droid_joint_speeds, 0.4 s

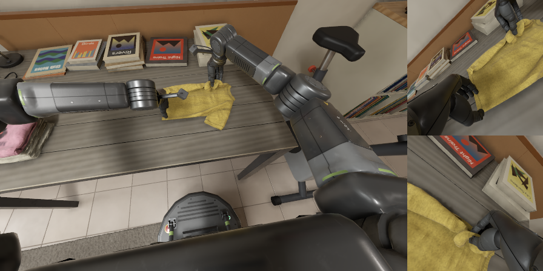R joints 86 19 -70 56 57 -76 35, 691 -153 778, -26 0 -97, 97 0 -26, 0, tips 15 40 125, 21 54 127, 2 50 126, -13 47 122, -28 49 109. L joints 102 32 -106 111 48 -71 90, 542 72 787, 1 0 -100, -100 0 -1, 37, tips 15 -21 124, 21 -73 126, 4 -73 125, -12 -74 122, -27 -76 109. Torso joints 182. Base. Head -9 52. Camera 162 -26 1244, 46 -8 -88, -15 -99 2

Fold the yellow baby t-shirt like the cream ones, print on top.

[0.16, -0.29, 0.06, -0.65, 0.22, -0.31, -0.37, 1.00, 0.000, 0.000, 0.000, 0.000, 0.000, 0.000, 0.000, 0.000, 0.000, 0.000, 0.000, 0.000, 0.000, 0.000, 0.000, 0.00, 0.00, 0.00, 0.00, 0.00, 0.00, 0.00, 0.61, 0.000, 0.000, 0.000, 0.000, 0.000, 0.000, 0.000, 0.000, 0.000, 0.000, 0.000, 0.000, 0.000, 0.000, 0.000, 0.000, 0.000, 0.000, 0.000, 0.00, 0.00]
